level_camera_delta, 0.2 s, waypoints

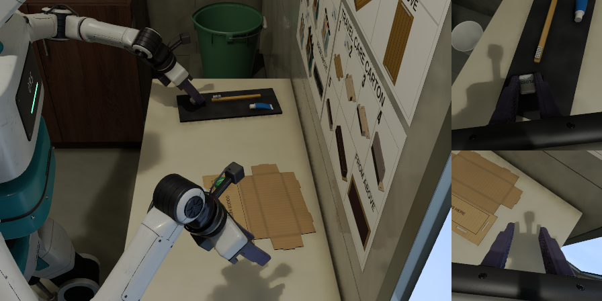R 64 743 583, 49 82 29, 51 0 -86, 45. L -76 826 1206, 45 84 30, 55 1 -83, 27. Base. Camera 853, 1 65 76, 100 -1 0

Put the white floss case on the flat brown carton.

R501500501 L500470500500500500495 B500500500
